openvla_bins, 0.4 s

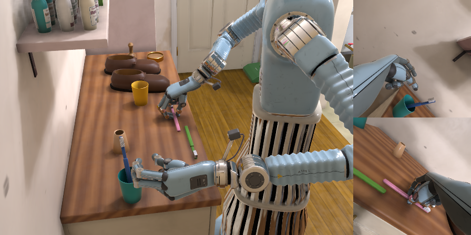R -9 -13 1334, 6 83 56, -99 14 -10, 8, tips 16 77 126, 25 102 126, 7 102 126, -9 62 63, -21 61 54. L -66 106 836, -61 -34 72, 79 -35 51, 28, tips 16 -67 126, 26 -111 127, 7 -111 128, -9 -63 71, -21 -60 62. Camera 740, 0 -83 -55

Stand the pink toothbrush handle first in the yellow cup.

128 123 124 129 128 128 0 128 128 128 128 128 128 128 128 128 128 129 126 128 128 126 128 128 128 128 128 128 66 128 128 128 128 128 128 128 128 128 128 128 128 128 128 128
